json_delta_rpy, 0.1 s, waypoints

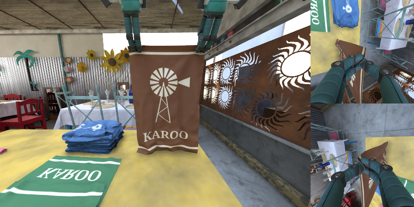R 600 -164 1230, 57 1 -82, -82 -1 -57, 0, tips 0 -4 146, 12 5 147, -12 4 146. L 601 67 1233, 56 0 -83, 83 -1 56, 0, tips 0 3 146, 12 -5 147, -12 -5 148. Base. Head 0 10. Camera 201 0 1097, 98 0 -17, 0 -100 0

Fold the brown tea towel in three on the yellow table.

{"right": {"position": {"x": -25.0, "y": 0.6, "z": -22.1}, "rotation": {"roll": 0.4, "pitch": -1.7, "yaw": 0.1}, "thumb": {"thumb_x": 0.0, "thumb_y": 26.7, "thumb_z": -17.0}, "index": {"index_x": 0.0, "index_y": -22.3, "index_z": -12.3}, "middle": {"middle_x": 0.0, "middle_y": -19.0, "middle_z": -10.8}}, "left": {"position": {"x": -25.0, "y": -0.2, "z": -21.4}, "rotation": {"roll": -0.6, "pitch": -1.2, "yaw": 0.1}, "grip": 0.01, "thumb": {"thumb_x": 0.0, "thumb_y": -26.4, "thumb_z": -17.2}, "index": {"index_x": 0.0, "index_y": 20.5, "index_z": -11.3}, "middle": {"middle_x": 0.0, "middle_y": 23.4, "middle_z": -12.8}}, "base": {"forward": 0.0, "left": -0.4, "turn_left": 0.0}, "head": {"pan": 0.0, "tilt": 0.6}}
